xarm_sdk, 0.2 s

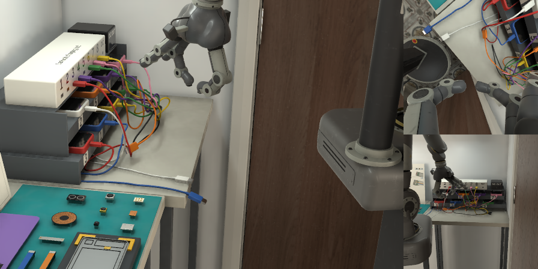R 250 404 1003, 15 6 -99, 81 57 16, 18, tips 0 -22 158, 30 123 159, 0 19 160, -30 124 157. Base. Camera -944 607 1415, 90 -17 -39, -17 -99 4
arm.set_servo_cartesian([250.5, 403.6, 1003.4, 170.8, 1.9, 125.0])
arm.set_gripper_position(98)
arm.move_thumb(0.0, -21.5, 158.0)
arm.move_index(30.3, 123.0, 158.6)
arm.move_middle(0.0, 19.4, 160.3)
arm.move_ring(-30.3, 124.2, 156.9)
base.move(0.0, 0.0, 0.0)

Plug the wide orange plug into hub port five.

arm.set_servo_cartesian([249.4, 407.7, 996.2, 172.8, 3.8, 105.1])
arm.set_gripper_position(101)
arm.move_thumb(0.0, -21.4, 158.1)
arm.move_index(30.3, 125.6, 156.0)
arm.move_ring(-30.3, 124.5, 156.7)
